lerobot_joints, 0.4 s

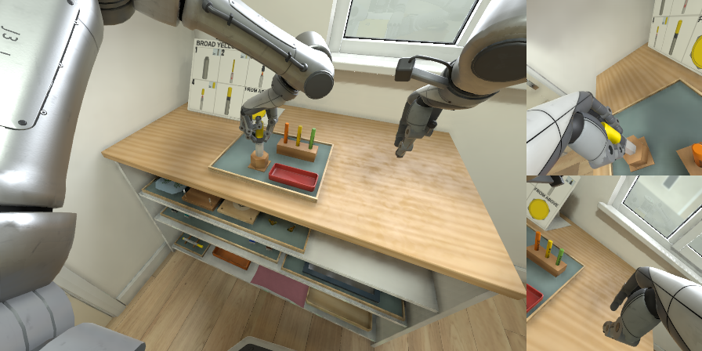R joints 95 68 -60 116 -102 95 -104, 541 -171 182, 0 0 -100, 99 -16 0, 10, tips 15 31 134, 17 69 135, 7 47 80, -11 43 71. L joints 124 40 -112 103 113 -96 162, 614 149 113, 0 0 -100, 2 -100 0, 13, tips 16 -35 134, 26 -64 135, 7 -64 135, -11 -47 60. Torso joints 472. Base. Camera 136 19 416, 72 18 -68, 24 -97 0
{"right_j1.pos": 95.2, "right_j2.pos": 68.5, "right_j3.pos": -60.1, "right_j4.pos": 115.8, "right_j5.pos": -101.6, "right_j6.pos": 94.5, "right_j7.pos": -103.9, "right_grip.pos": 10, "right_thumb_x.pos": 15.4, "right_thumb_y.pos": 31.4, "right_thumb_z.pos": 134.0, "right_index_x.pos": 16.6, "right_index_y.pos": 68.8, "right_index_z.pos": 135.2, "right_middle_x.pos": 6.8, "right_middle_y.pos": 47.3, "right_middle_z.pos": 80.3, "right_ring_x.pos": -10.7, "right_ring_y.pos": 43.3, "right_ring_z.pos": 71.4, "left_j1.pos": 123.7, "left_j2.pos": 40.2, "left_j3.pos": -112.3, "left_j4.pos": 102.8, "left_j5.pos": 112.8, "left_j6.pos": -95.8, "left_j7.pos": 161.8, "left_grip.pos": 12, "left_thumb_x.pos": 16.0, "left_thumb_y.pos": -34.8, "left_thumb_z.pos": 134.0, "left_index_x.pos": 25.6, "left_index_y.pos": -64.2, "left_index_z.pos": 135.3, "left_middle_x.pos": 6.7, "left_middle_y.pos": -63.6, "left_middle_z.pos": 135.2, "left_ring_x.pos": -10.9, "left_ring_y.pos": -46.8, "left_ring_z.pos": 60.2, "t1.pos": 471.7, "forward.pos": 0.0, "left.pos": 0.0, "turn_left.pos": 0.0}

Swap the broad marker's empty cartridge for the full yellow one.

{"right_j1.pos": 95.2, "right_j2.pos": 68.5, "right_j3.pos": -60.1, "right_j4.pos": 115.8, "right_j5.pos": -101.6, "right_j6.pos": 94.5, "right_j7.pos": -103.9, "right_grip.pos": 10, "right_thumb_x.pos": 15.2, "right_thumb_y.pos": 31.2, "right_thumb_z.pos": 134.0, "right_index_x.pos": 16.4, "right_index_y.pos": 69.4, "right_index_z.pos": 135.3, "right_middle_x.pos": 6.1, "right_middle_y.pos": 47.1, "right_middle_z.pos": 80.1, "right_ring_x.pos": -10.7, "right_ring_y.pos": 43.3, "right_ring_z.pos": 71.5, "left_j1.pos": 123.7, "left_j2.pos": 40.5, "left_j3.pos": -112.1, "left_j4.pos": 103.7, "left_j5.pos": 111.6, "left_j6.pos": -95.4, "left_j7.pos": 160.5, "left_grip.pos": 13, "left_thumb_x.pos": 16.0, "left_thumb_y.pos": -33.8, "left_thumb_z.pos": 134.0, "left_index_x.pos": 25.6, "left_index_y.pos": -65.2, "left_index_z.pos": 135.3, "left_middle_x.pos": 6.4, "left_middle_y.pos": -64.2, "left_middle_z.pos": 135.4, "left_ring_x.pos": -10.9, "left_ring_y.pos": -46.9, "left_ring_z.pos": 60.2, "t1.pos": 471.7, "forward.pos": 0.0, "left.pos": 0.0, "turn_left.pos": 0.0}
